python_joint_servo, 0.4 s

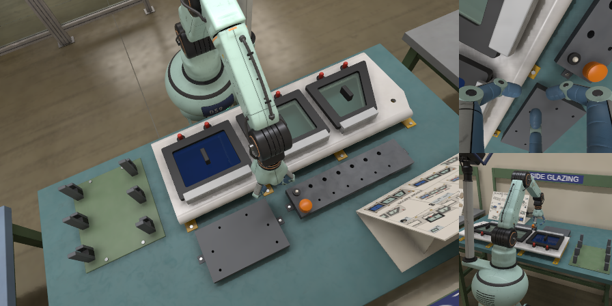R joints 2 23 95 0 52 -1, 495 -17 92, 0 0 -100, 100 -2 0, 37, tips 0 -30 134, 21 12 132, -21 13 132. Torso joints 232. Base. Camera 759 -175 866, -46 11 -88, 43 90 -11
arm.servo_j([0.034, 0.400, 1.660, 0.007, 0.915, -0.014])
arm.gripper.move(0.037)
arm.move_thumb(0.000, -0.030, 0.134)
arm.move_index(0.021, 0.012, 0.132)
arm.move_middle(-0.021, 0.013, 0.132)
torso.move(0.232)
base.move(0.000, 0.000, 0.000)

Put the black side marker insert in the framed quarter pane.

arm.servo_j([-0.028, 0.452, 1.583, -0.003, 0.938, 0.053])
arm.gripper.move(0.036)
arm.move_thumb(0.000, -0.026, 0.132)
arm.move_index(0.022, 0.013, 0.133)
arm.move_middle(-0.022, 0.013, 0.133)
